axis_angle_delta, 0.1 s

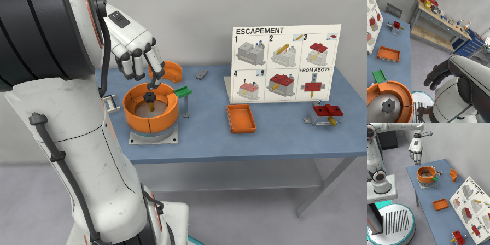R 440 39 1150, 0 0 -100, -40 -92 0, 56, tips 21 27 177, 34 105 178, 9 106 178, -14 57 94, -31 56 84. Base. Camera -69 -130 1538, 67 7 -74, 8 -100 -1

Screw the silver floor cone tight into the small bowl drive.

done
